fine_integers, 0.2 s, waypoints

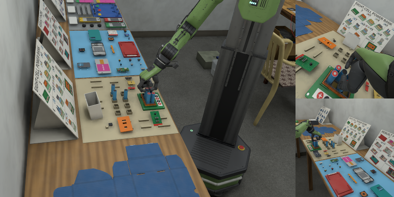R 484 -367 68, 10 8 -99, 70 -72 2, 11, tips 18 29 107, 18 65 108, 7 44 67, -10 41 59. Base. Camera 1647 34 922, -77 -26 -59, -39 92 10
48355,-36676,6827,-28749,-11710,-1927,1085,1788,2850,10672,1787,6473,10806,663,4399,6662,-1016,4122,5932,0,0,0

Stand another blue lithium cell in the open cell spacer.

48358,-36696,7510,-28764,-11692,-1869,1155,1791,2862,10716,1787,6471,10806,662,4406,7243,-970,4024,6474,-30,0,3
